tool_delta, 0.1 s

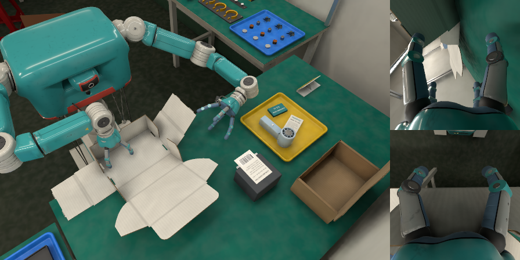R -311 928 571, 1 100 -1, 99 -2 -11, 119, tips 0 -66 123, 66 0 123, 0 66 123, -66 0 123. L 70 851 646, -70 23 -68, -8 91 40, 126, tips 0 73 123, 72 0 124, 0 -72 123, -73 0 123. Base. Camera 941, 0 81 59, 100 0 0

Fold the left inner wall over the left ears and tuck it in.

R500499508501502500499t500500500i500500500m500500500r508500502 L497505505500502500500t500499500i500500500m500500500r500500500 B500500500
